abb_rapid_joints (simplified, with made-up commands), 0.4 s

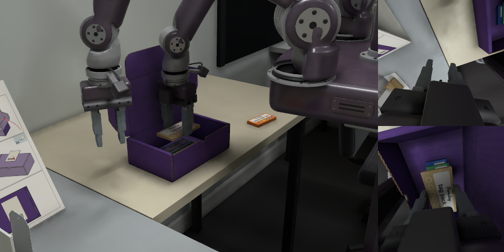R joints -44 46 28 73 0 34 -36, 386 127 81, -1 -1 -100, 98 -18 -1, 55. L joints 29 48 -12 119 -1 25 -70, 398 376 152, 0 0 -100, -67 -74 0, 36. Torso joints 749. Base. Camera -163 1014 543, 46 -79 -40, -87 -50 -1
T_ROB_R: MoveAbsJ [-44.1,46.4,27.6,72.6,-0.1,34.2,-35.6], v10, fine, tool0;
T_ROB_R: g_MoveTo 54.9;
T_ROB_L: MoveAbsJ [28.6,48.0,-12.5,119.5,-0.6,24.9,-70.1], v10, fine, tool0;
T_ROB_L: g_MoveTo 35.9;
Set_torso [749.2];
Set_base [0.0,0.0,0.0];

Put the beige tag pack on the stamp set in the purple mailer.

T_ROB_R: MoveAbsJ [-44.2,52.4,28.6,69.2,-0.2,30.2,-35.5], v150, fine, tool0;
T_ROB_R: g_MoveTo 45.1;
T_ROB_L: MoveAbsJ [28.7,48.0,-12.5,119.5,-0.6,24.9,-70.1], v10, fine, tool0;
Set_base [0.1,-0.2,0.0];
